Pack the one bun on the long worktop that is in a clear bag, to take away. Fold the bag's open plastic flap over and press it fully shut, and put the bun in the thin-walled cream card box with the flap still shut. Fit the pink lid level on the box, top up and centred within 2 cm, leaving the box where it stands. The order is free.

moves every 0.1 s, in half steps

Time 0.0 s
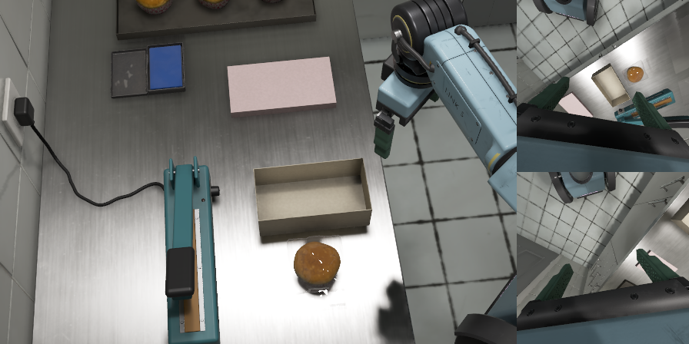C561 R581742469501600500435500424110e644697508 L541739398500600499435499424110e575688332

hold
L496508494502496498500
L489520485508492497500
L480534473514486497500
L471550460518480495500
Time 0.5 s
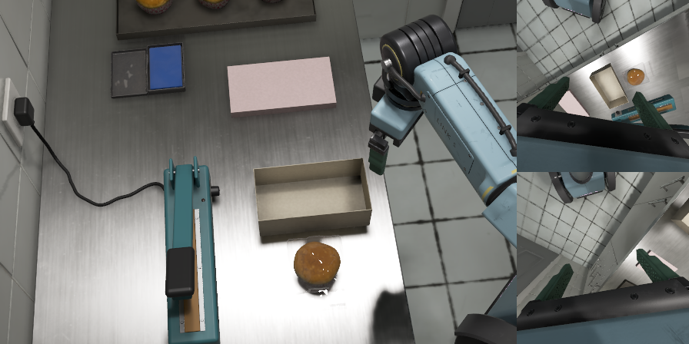C561 R581742469501600500435500424110e644697508 L538745394501600507441507419110e574695327

L471552460519478493500
L476544466517480493500
Re500500500 L480538475514484495500e487656485
L476542474516484495500e485686511
L468554464519478493500e507654511
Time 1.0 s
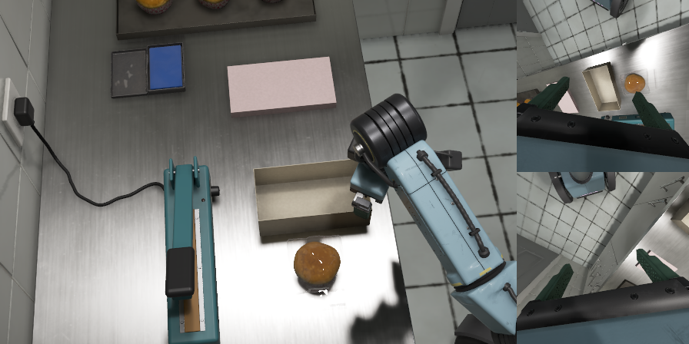C561 R581742469501600500435500424110e644697508 L530757385505596526458525413110e572734321

L465562452521474491500e530598494
L465560448520474493500e539562483
L463558449520474493500e537552486
L461558451522472494500e532556496
L461558451522472494500e528552502
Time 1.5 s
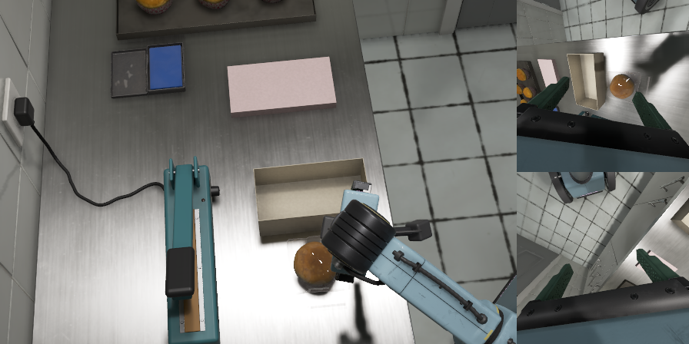C561 R581742469501600500435500424110e644697508 L520773371502588547483547413110e581754319

L463558449522474494500
L463554453520476493500
L465552458519476493500
L470542466516480495500
L482530475512486497500
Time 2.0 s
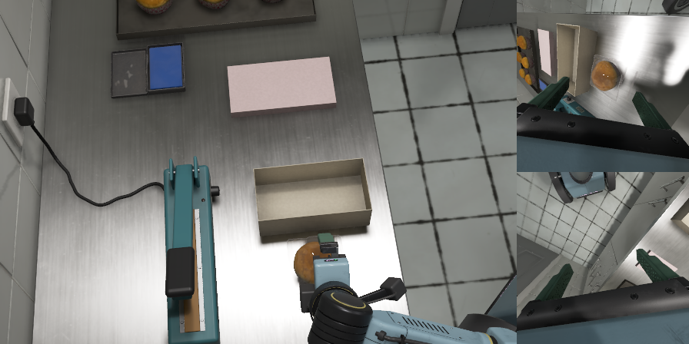C561 R581742469501600500435500424110e644697508 L511787360496578563504563423110e585764321

L489516485506492498500
hold
hold
hold
hold
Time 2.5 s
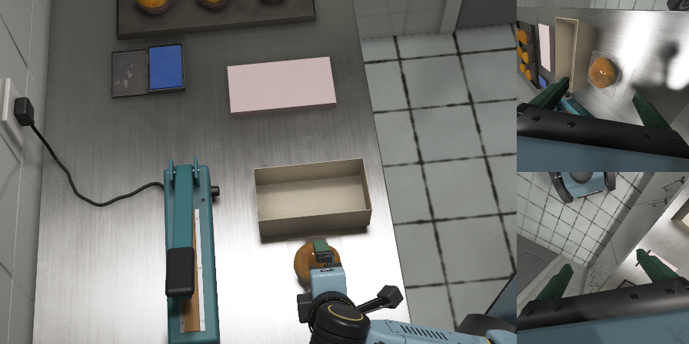C561 R581742469501600500435500424110e644697508 L510788359495577564506564424110e585765321

L500518504
L498536506
L495544508
L495540508
L497530512
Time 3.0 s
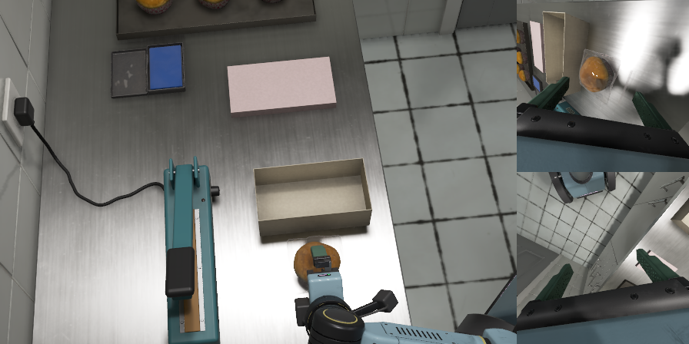C561 R581742469501600500435500424110e644697508 L509797360495577564506564424110e586767323

L499518516
L501508518
L499502518
L499498514
L499496510
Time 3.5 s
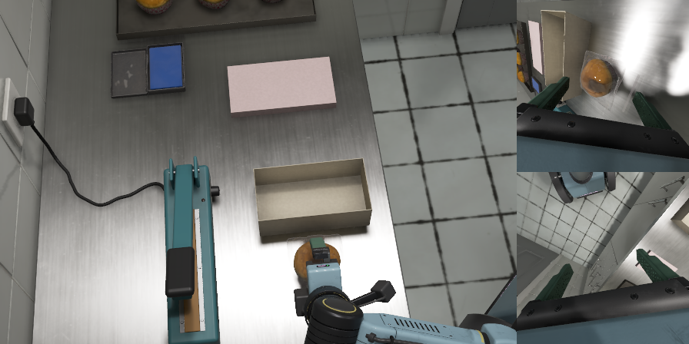C561 R581742469501600500435500424110e644697508 L509799365495577564506564424110e585769325

L500492506498500500500
L500488504496500500500
L500486506494500500500
L499486508490500499500
L499486514486502499500
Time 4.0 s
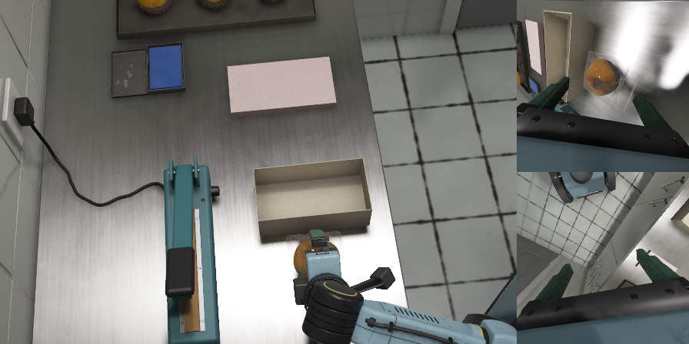C561 R581742469501600500435500424110e644697508 L509796367495581559506559420110e584767324

L499488518484500499500
L499492522480500499500
L498496526478500499500
L496500528478500499500
L496504528480500499500
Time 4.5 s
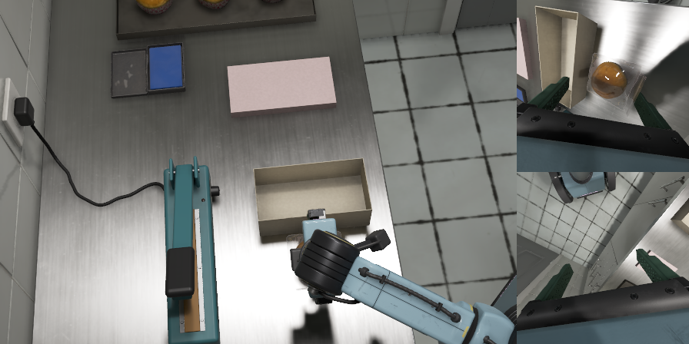C561 R581742469501600500435500424110e644697508 L508795373497591542507542410110e579761325

L498506524482500499500e480478507
L499508518486500499500e484482505
L499506510490500499500
L499504508492500499500
L499502508494500500500
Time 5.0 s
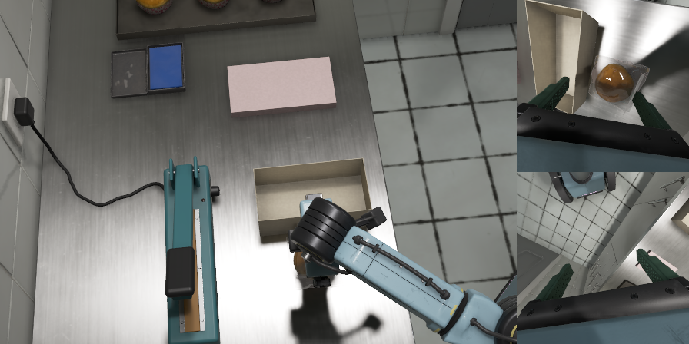C561 R581742469501600500435500424110e644697508 L508796377498595531507531405110e575758327

L500502506496502500500
L500502506496502500500
L500502506496500500500
L500500506
L502502506498500500500
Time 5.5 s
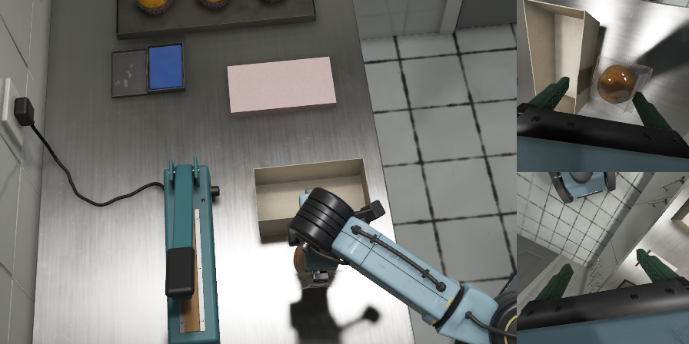C561 R581742469501600500435500424110e644697508 L508796379498596528507528404110e574757328

L500502506498500500500
L500500504
L500494498
L500486494
L501472490494500500500
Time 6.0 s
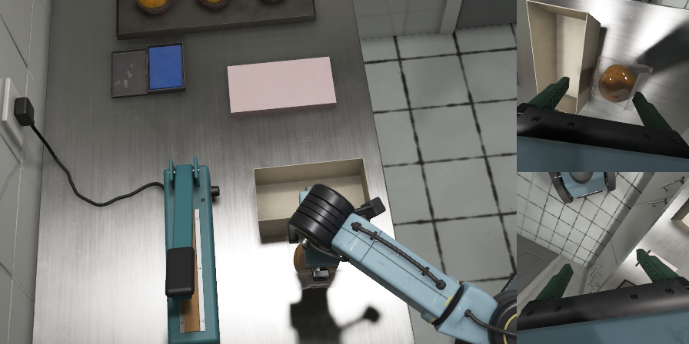C561 R581742469501600500435500424110e644697508 L508795379498596527507527404110e573757328

L501464488486502499500
L501476488484510501500
L501496490482520501500
L501506488480526501500
L501508488480528501500
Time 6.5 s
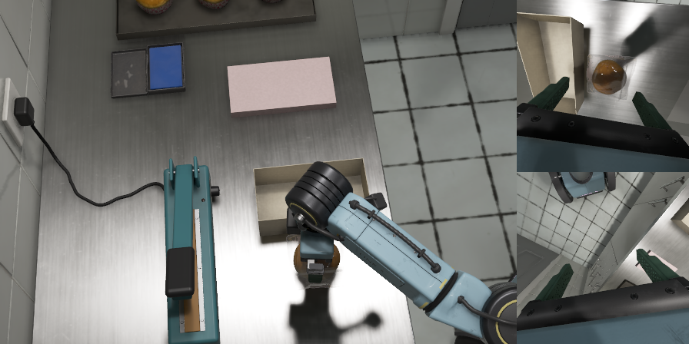C561 R581742469501600500435500424110e644697508 L508791376500599510491510401110e570752330

L501508488480528501500
L501506490482528503500
L500504494490546501500
L500502498498568500500
L500500500500584500500
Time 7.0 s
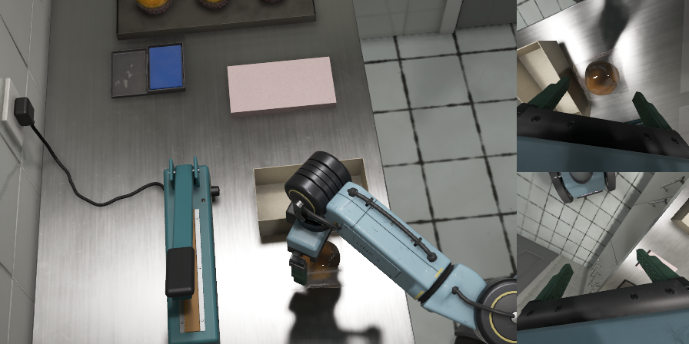C561 R581742469501600500435500424110e644697508 L508793374500600500447500415110e568750331

L500500500500592500500
L500500500500594500500
L500500500500594500500
L500500500502582500500
L500500500502566500500
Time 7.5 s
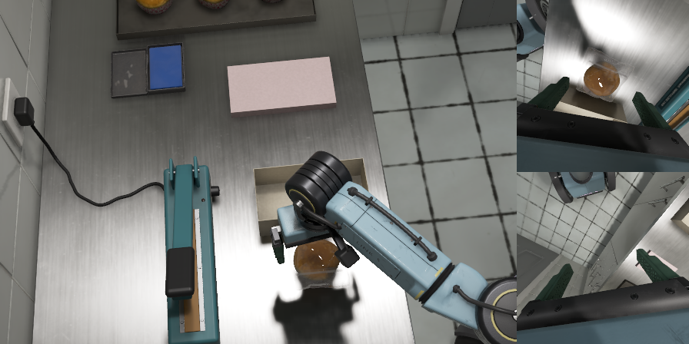C561 R581742469501600500435500424110e644697508 L508792374500600500402500481110e568747330

L500500500500540500500
hold
hold
hold
L500520500500500500490
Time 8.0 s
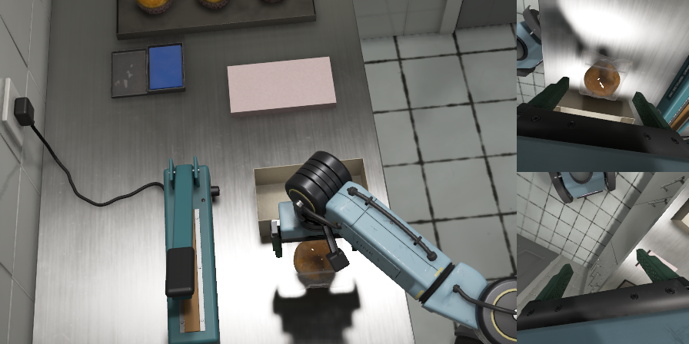C561 R581742469501600500435500424110e644697508 L508793374500600500400500493110e568747330

L500540498
L500550498
L500552498
L500546500
L500534500
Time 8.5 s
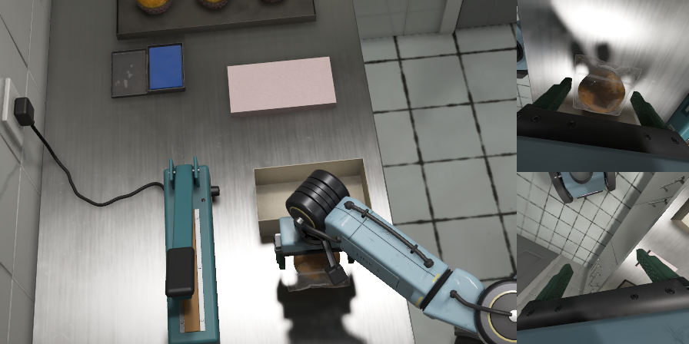C561 R581742469501600500435500424110e644697508 L508806374500600500400500493100e569751330

L500520500
hold
hold
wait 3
L500500500500502500471
hold
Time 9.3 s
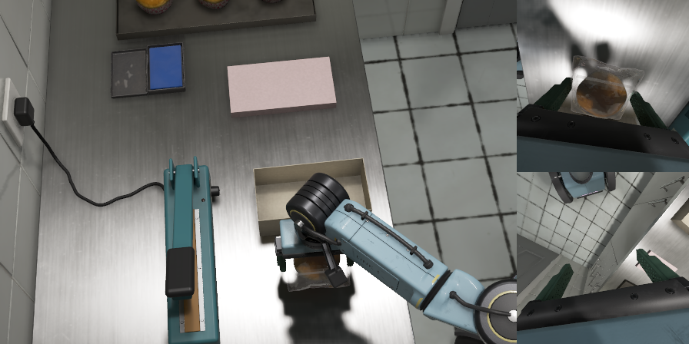C561 R581742469501600500435500424110e644697508 L508807374500600500400500493098e569752331

L500500500500500500500
hold
L500500500500500500497
hold
hold
hold
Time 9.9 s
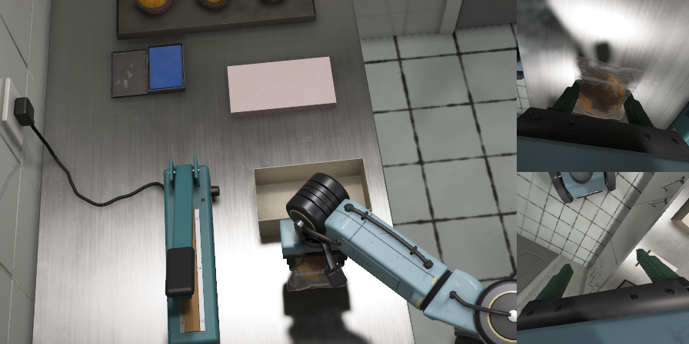C561 R581742469501600500435500424110e644697508 L508807374500600500400500493069e569752331

L500494500
L500482500
L500460500
L500434500
L499418508
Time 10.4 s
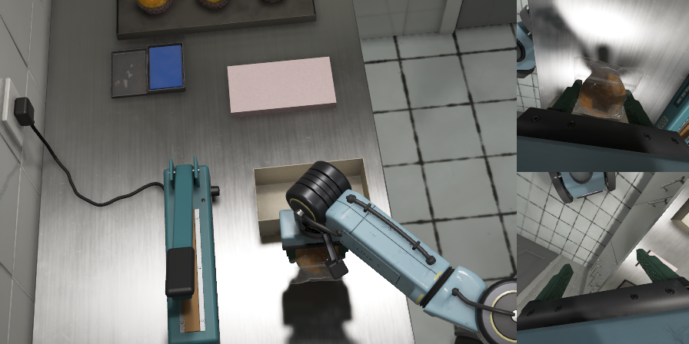C561 R581742469501600500435500424110e644697508 L508796374500600500400500493069e568749330

L499414522
L497436548
L496472582500498500500e468520562
L497496604e463510570
L497504602e467506570
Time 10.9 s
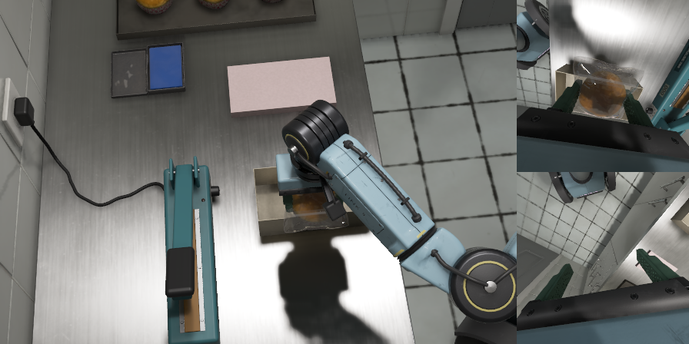C561 R581742469501600500435501424110e644697508 L507786393500600500400500492069e561749341

L499508580e478510559
L500516554500498500500
L498514528
L499508510
L500502502
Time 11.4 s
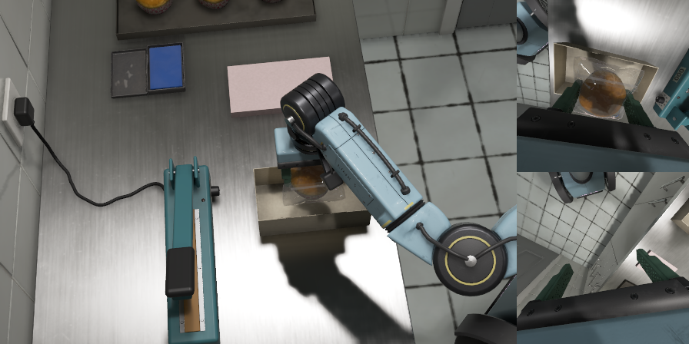C561 R581742469501600500435500424110e644697508 L507789403500600500400500491069e558752352

hold
hold
hold
L502516498500498500500
L504534496500496500500
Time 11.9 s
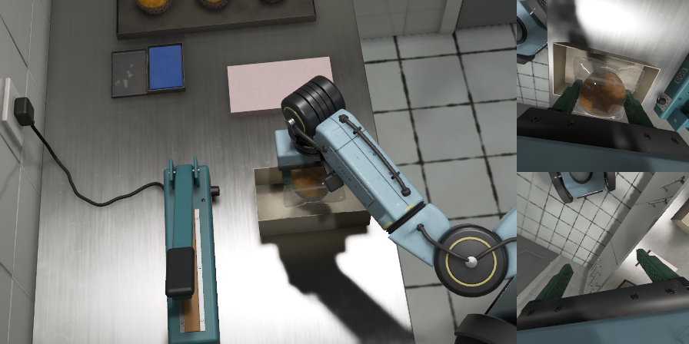C561 R581742469501600500435500424110e644697508 L508791403500600500400500490069e558752351

L504544496500496500500
L500544498
L500546500
L502546500
L502540500
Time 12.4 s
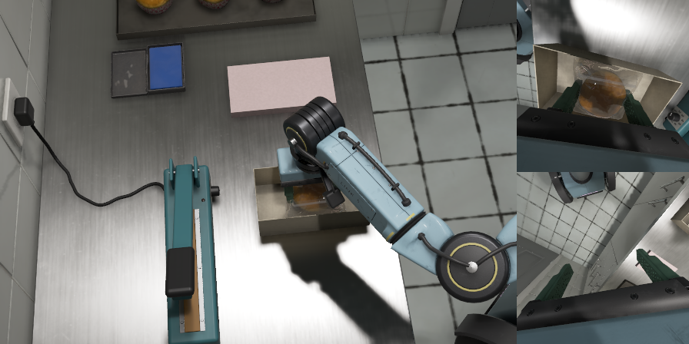C561 R581742469501600500435500424110e644697508 L508803403500600500401500489069e560756350

L500534500
L500520500
hold
hold
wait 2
L500500500500500500540
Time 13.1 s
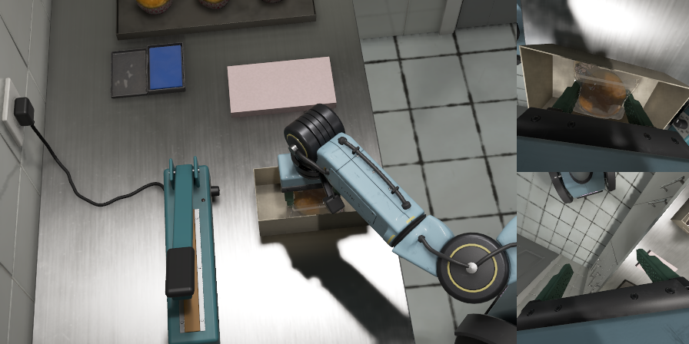C561 R581742469501600500435500424110e644697508 L508807403500600500401500489069e561758351

L500500500500500500540
L500500500500500500536
hold
hold
hold
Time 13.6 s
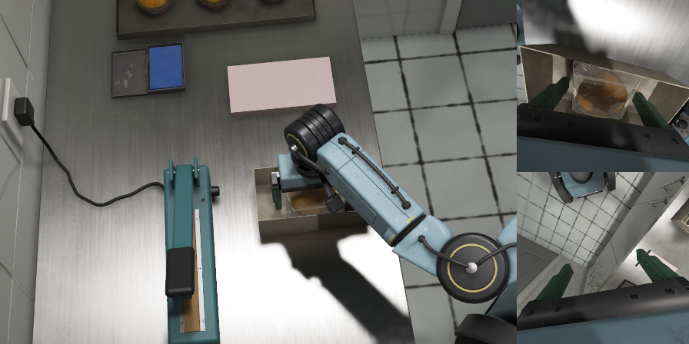C561 R581742469501600500435500424110e644697508 L508807403500600500401500489110e561758351

L500492500
L500482500
L498462500
L498442500
L497430510500494502500
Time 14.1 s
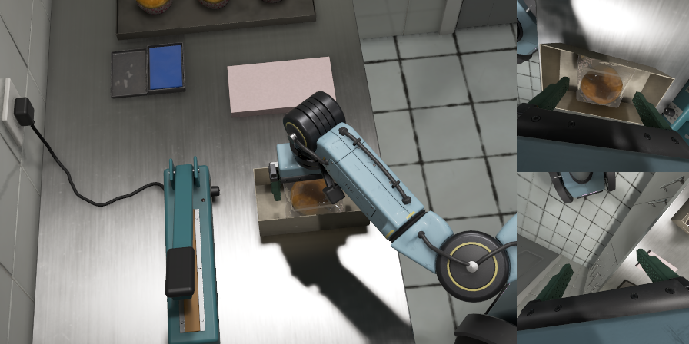C561 R581742469501600500435500424110e644697508 L508797403500600500401500488110e560755350

L498432526502484502500
L494454552506466504500
L491484580507446511500
L489502598509434513500
L489508603511430513500
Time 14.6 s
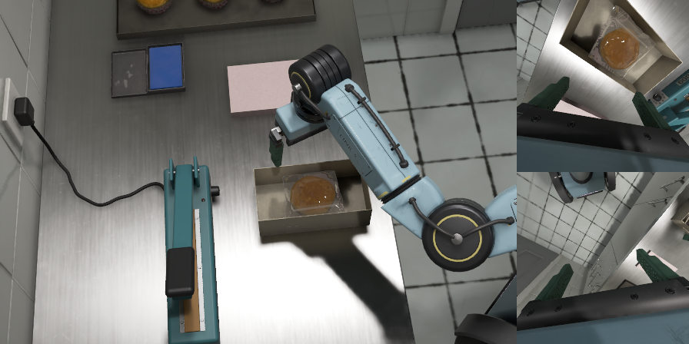C561 R581742469501600500435500424110e644697508 L506789422491599504416495447110e557756363

L487508601511430513500
L487506601511430513500
L487506599511430515500
L489506599509430515500
L490506596509432513500
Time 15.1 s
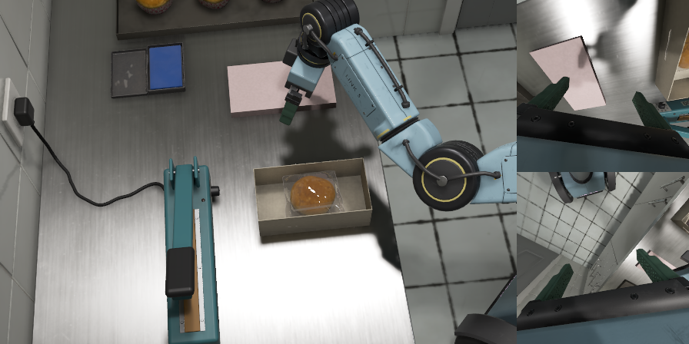C561 R581742469501600500435501424110e644697508 L502792449477597502468495405110e558759388

L488506589511434513500
L491506576509444513500
L494504556505460508500
L496502534504476506500
L497500514
